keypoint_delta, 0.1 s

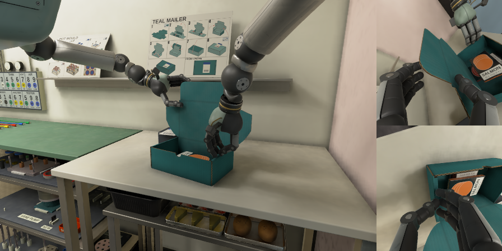R 95 217 645, -10 92 37, -82 -29 49, 0, tips 0 -7 144, 23 2 145, 0 6 147, -23 -1 145. L -13 70 861, 86 35 -37, -49 75 -44, 63, tips 0 41 144, 23 -40 146, 0 -40 147, -23 -40 146. Base. Camera 315, 0 21 98, 100 0 0

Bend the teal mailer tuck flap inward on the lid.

R500510498502500499502500499t500504499i500497500m500494498r500501501 L502508499511490516489514487t500488500i500512500m500511500r500511500 B500500500
